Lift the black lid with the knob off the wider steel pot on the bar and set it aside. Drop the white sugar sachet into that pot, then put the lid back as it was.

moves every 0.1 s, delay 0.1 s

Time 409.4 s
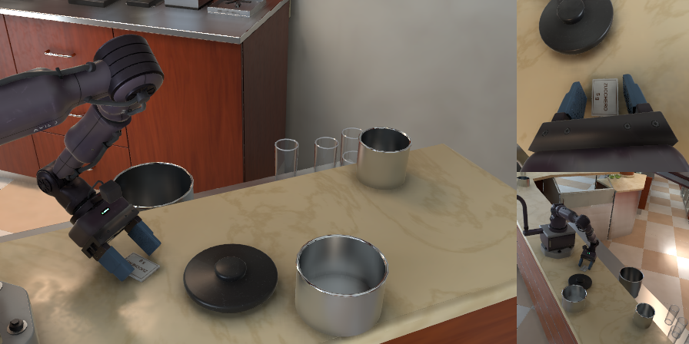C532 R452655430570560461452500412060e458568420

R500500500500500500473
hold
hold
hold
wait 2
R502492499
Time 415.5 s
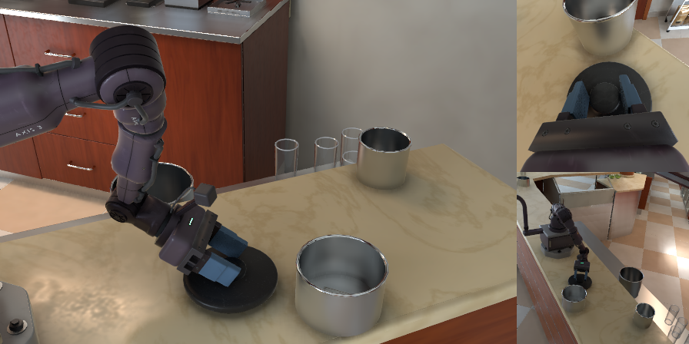C532 R491648420584551484482500402051e464557394

R501481500
R501466500
R503455499500501500500e482458487
R511450497500502500500e477455483
R520453495e475459482
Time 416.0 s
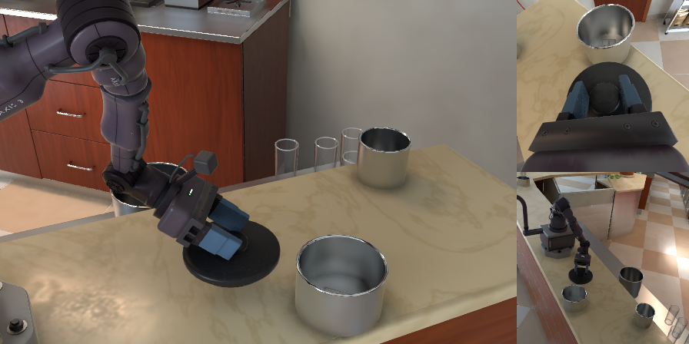C532 R492632420584552484481500402051e459544391

R533464491500502500500e481472484
R544477488500504500500e491488487
R550491487500504500500e503503490
R551502487500503500500e511514493
R549509487500503499500e515521495
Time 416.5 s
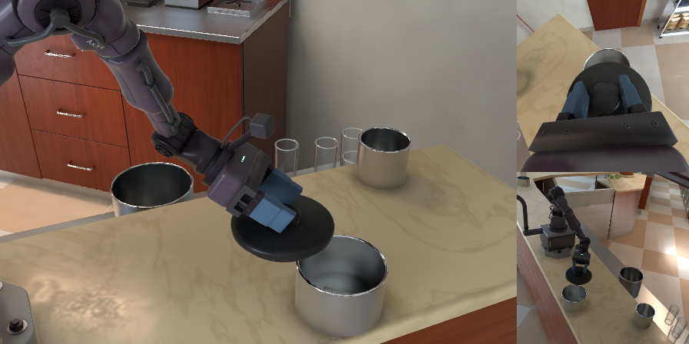C532 R513619414583552479475500403051e451533384

R545513488500503499500
R534515491500502500500
R521516494
R510514498
R503511500
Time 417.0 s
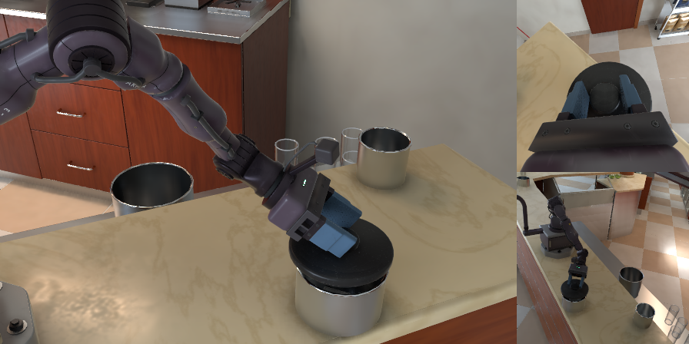C532 R531626408582552476472500404051e458544382

hold
R499502500
hold
hold
R500500500500500500517
hold
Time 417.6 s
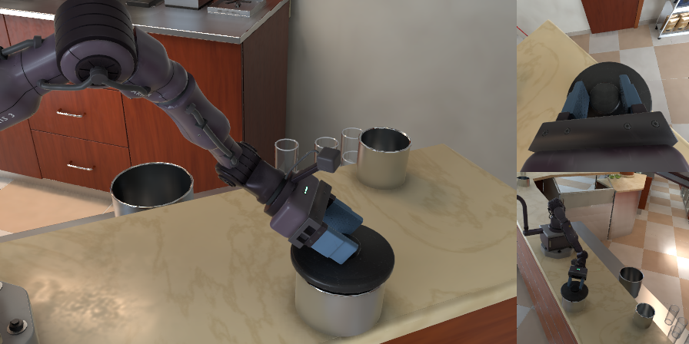C532 R531628408582552476472500404051e459546383

hold
hold
R500499500500500500504
R499495500
R496488501500500500507
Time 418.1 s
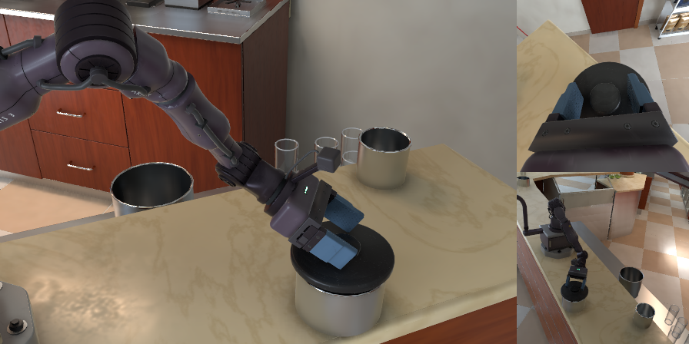C532 R531628408582552476472500404072e459546383

R491477503
R485469504500500500509e485475497
R480467505
R477468506500500500504
R477472506
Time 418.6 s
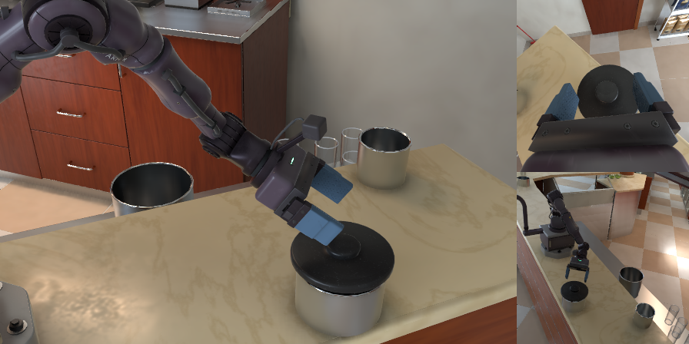C532 R525615410582552476472500404088e453535382

R480478505
R486485504
R492490503
R496495501
hold
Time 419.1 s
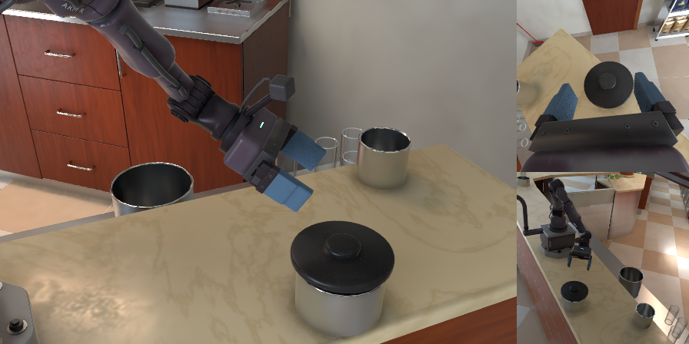C532 R516605413582552476472500404092e444525383

hold
hold
hold
hold
hold
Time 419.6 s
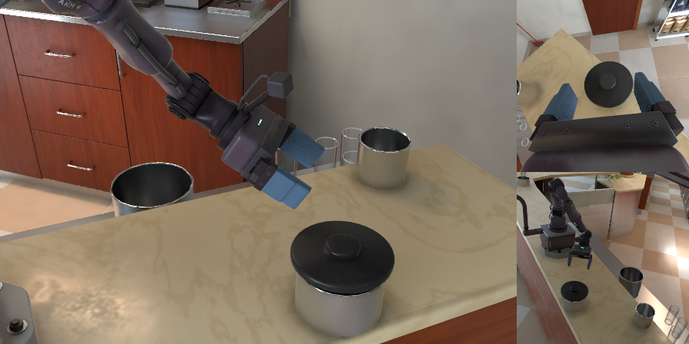C532 R516604413582552476472500404092e444525383

hold
hold
hold
hold
hold
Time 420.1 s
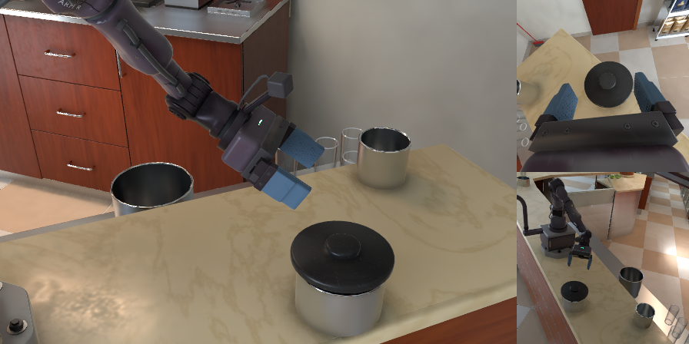C532 R516604413582552476472500404092e444525383

done
